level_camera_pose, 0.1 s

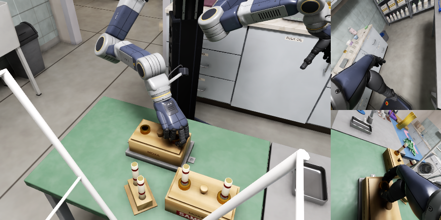R 36 592 539, 0 100 0, 56 0 -83, 26, tips 15 26 124, 24 66 125, 6 66 125, -10 40 61, -21 40 55. L 501 427 716, -2 100 -4, -94 -3 -34, 96, tips 15 12 123, 21 -106 124, 4 -106 125, -13 -107 122, -28 -104 102. Base. Camera 682, 0 66 75, 100 -1 0
R509648385500600500556500417026t500500500i500500500m500500500r500500500l500500500 L625607429498600496406497466096t500500500i500500500m500500500r500500500l500500500 B500500500

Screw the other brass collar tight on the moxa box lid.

R509648385500600500516500401011t502520494i498490497m500489496r500501497l500500498
